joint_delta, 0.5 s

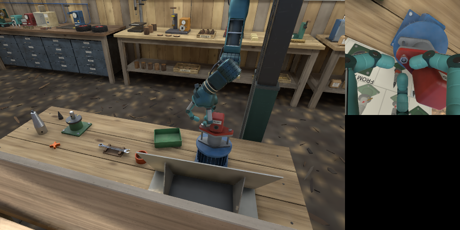R joints -92 23 88 -42 -105 -104, 139 426 216, 0 0 -100, -100 -4 0, 26, tips 0 -22 136, 18 10 136, -18 10 136. Torso joints 834. Base. Camera 50 1076 692, 27 -78 -56, -95 -32 -1

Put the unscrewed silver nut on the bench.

R498499502500499500501t500501500i501501500m499500500 B500500500
